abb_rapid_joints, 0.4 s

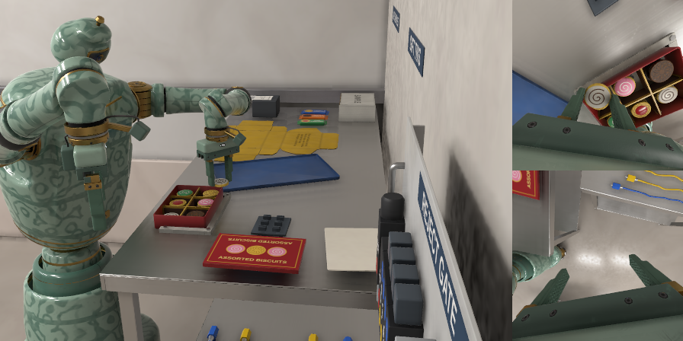R joints 129 31 -87 25 147 -150 10, 641 -437 269, 0 1 -100, 71 -70 -1, 110. L joints 101 40 -77 116 -134 125 7, 478 157 82, 0 0 -100, -41 -91 0, 46. Torso joints 180. Base. Camera 1315 -1041 651, -48 80 -35, 86 50 -3
T_ROB_R: MoveAbsJ [128.6,31.4,-86.6,25.2,146.8,-150.1,9.9], vmax, fine, tool0;
T_ROB_R: g_MoveTo 110.0;
T_ROB_L: MoveAbsJ [100.7,40.4,-76.9,116.0,-133.9,125.1,7.0], vmax, fine, tool0;
T_ROB_L: g_MoveTo 46.0;
Set_torso [180.4];
Set_base [0.0,0.0,0.0];

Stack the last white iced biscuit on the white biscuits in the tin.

T_ROB_L: MoveAbsJ [100.1,25.4,-77.0,115.5,-135.9,126.9,20.1], vmax, fine, tool0;
T_ROB_L: g_MoveTo 43.7;
Set_base [-0.1,0.0,0.0];
